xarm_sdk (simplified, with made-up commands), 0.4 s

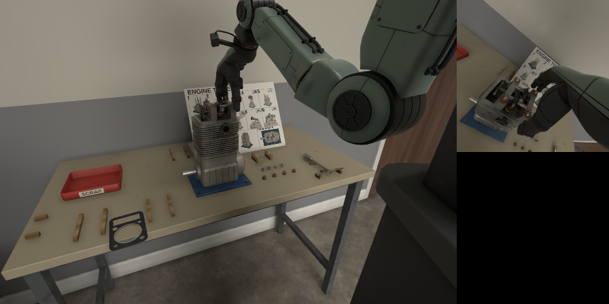R 499 275 1038, 0 0 -100, 90 43 0, 97, tips 19 -2 149, 31 114 150, 8 114 150, -13 48 80. Base. Camera -214 221 1218, 89 7 -45, 8 -100 -1
arm.set_servo_cartesian([498.6, 275.2, 1038.1, -179.8, 0.0, 115.6])
arm.set_gripper_position(713)
arm.move_thumb(19.2, -1.8, 148.5)
arm.move_index(30.5, 114.0, 150.3)
arm.move_middle(8.0, 114.1, 149.7)
arm.move_ring(-13.4, 48.2, 79.8)
base.move(0.0, 0.0, 0.0)

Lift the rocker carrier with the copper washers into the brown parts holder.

arm.set_servo_cartesian([498.8, 275.6, 1033.4, -179.9, 0.1, 115.5])
arm.set_gripper_position(703)
arm.move_thumb(19.2, 0.2, 148.5)
arm.move_index(30.6, 112.9, 150.3)
arm.move_middle(8.0, 112.0, 149.7)
arm.move_ring(-13.4, 48.0, 79.5)
